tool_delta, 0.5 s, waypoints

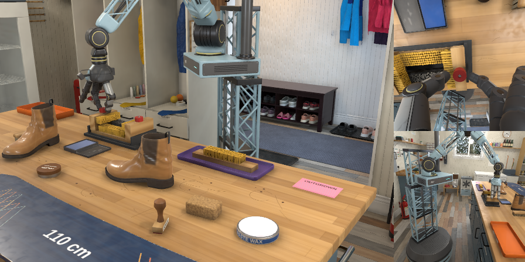R -390 409 1623, 1 100 0, -70 1 71, 41, tips 0 -33 176, 30 123 159, 0 31 178, -30 125 157. Base. Camera 530, 0 31 95, 100 1 0

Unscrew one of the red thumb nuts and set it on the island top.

R500500500499500513499t500500500i500502498m500501500r500500500 B500500500
